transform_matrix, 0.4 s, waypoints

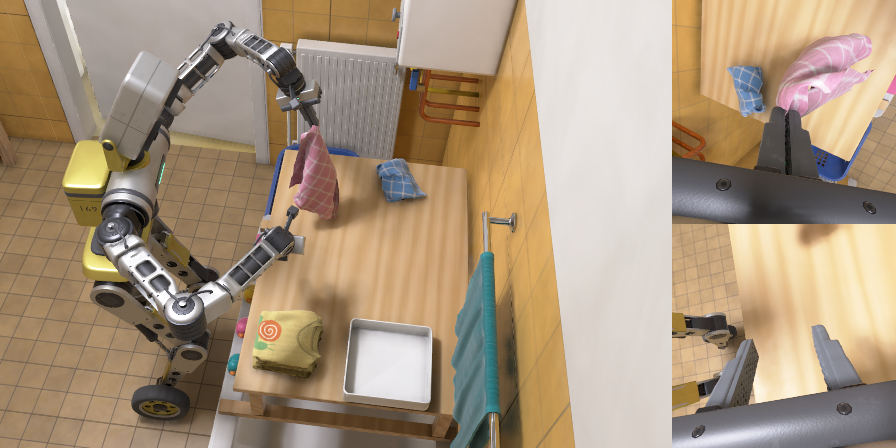R 447 -101 1000, 5 57 -82, 100 -9 0, 50. L 505 173 1201, 41 -4 -91, -91 8 -41, 2. Base. Camera 545 -1208 2484, 2 62 -78, 100 2 4
right matrix: 0.071 0.996 0.048 0.447 0.815 -0.086 0.573 -0.101 0.575 -0.002 -0.818 1.000; gripper: 0.050
left matrix: -0.089 -0.907 0.412 0.505 -0.996 0.079 -0.040 0.173 0.004 -0.414 -0.910 1.201; gripper: 0.002
base: 0.000 0.000 0.000

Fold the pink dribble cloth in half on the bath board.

right matrix: 0.071 0.996 0.048 0.447 0.815 -0.086 0.573 -0.101 0.574 -0.002 -0.819 1.000
left matrix: -0.089 -0.906 0.413 0.505 -0.996 0.079 -0.041 0.173 0.004 -0.415 -0.910 1.202; gripper: 0.001
